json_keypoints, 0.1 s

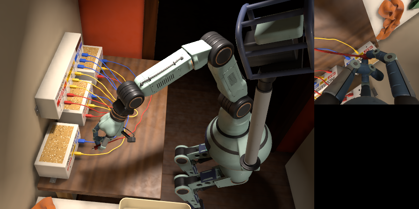R 522 314 178, 43 26 -87, 75 43 50, 17, tips 0 28 101, 11 1 142, -10 0 143. Base. Camera 345 938 1129, -2 -67 -74, -100 -5 7
{"arm": {"points": [470.5, 283.1, 282.2, 507.6, 305.8, 168.9, 535.8, 321.8, 187.4], "thumb": [0.0, 28.3, 101.5], "index": [11.4, 0.8, 142.4], "middle": [-10.2, 0.5, 142.6]}, "base": [0.0, 0.0, 0.000]}

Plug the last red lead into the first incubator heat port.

{"arm": {"points": [487.8, 284.6, 262.9, 527.8, 300.0, 149.0, 560.6, 312.2, 169.3], "thumb": [0.0, 28.2, 101.6], "index": [-12.7, -1.2, 127.6], "middle": [14.0, -0.9, 127.8]}}
